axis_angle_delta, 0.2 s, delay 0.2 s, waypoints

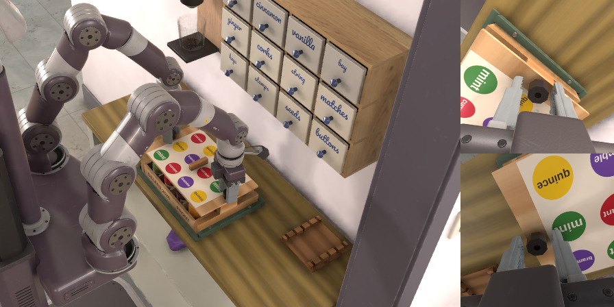R 411 -179 106, 0 0 -100, 21 98 0, 39. L 410 100 104, 0 -1 -100, 86 51 0, 39. Base. Camera -298 -1073 1357, 45 56 -70, 81 -59 4

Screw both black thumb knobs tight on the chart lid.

right position: 0.0 0.0 0.0; rotation: -0.10 -0.06 -0.99 0.5; gripper: 3.3
left position: -0.1 0.0 0.0; rotation: 0.11 -0.01 0.99 1.8; gripper: 3.3
base: 0.0 0.0 0.0
